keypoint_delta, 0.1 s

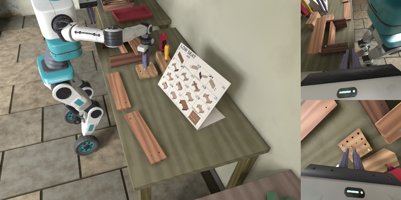R -26 921 1263, 0 100 0, 47 0 88, 16. L -420 825 1667, 26 71 -65, -93 0 -37, 10. Base. Camera 998, 0 70 71, 100 0 0

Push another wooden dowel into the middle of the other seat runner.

R496507502500500500500500500 B500500500
